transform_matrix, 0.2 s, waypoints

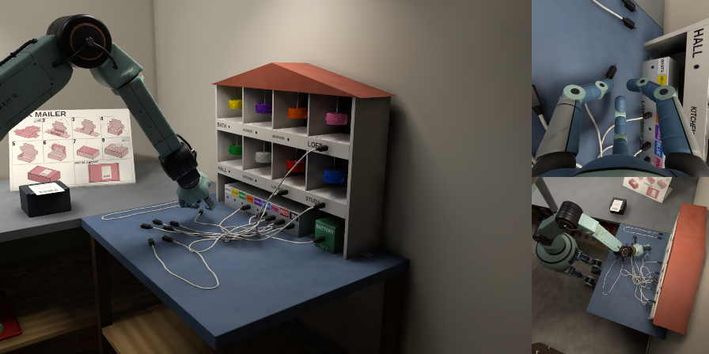R 611 175 52, 55 53 -64, 83 -39 39, 22, tips 0 -19 147, 17 10 147, -16 10 146. Base. Camera -17 -975 454, 58 78 -24, 80 -59 1
matrix: 0.045 0.835 0.549 0.611 0.751 -0.391 0.532 0.175 0.658 0.388 -0.645 0.052; gripper: 0.022; thumb: 0.000 -0.019 0.147; index: 0.017 0.010 0.147; middle: -0.016 0.010 0.146
base: 0.000 0.000 0.000

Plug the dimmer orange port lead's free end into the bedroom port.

matrix: 0.016 0.860 0.510 0.614 0.763 -0.340 0.550 0.187 0.646 0.381 -0.661 0.049; gripper: 0.023; index: 0.016 0.009 0.147; middle: -0.017 0.010 0.147
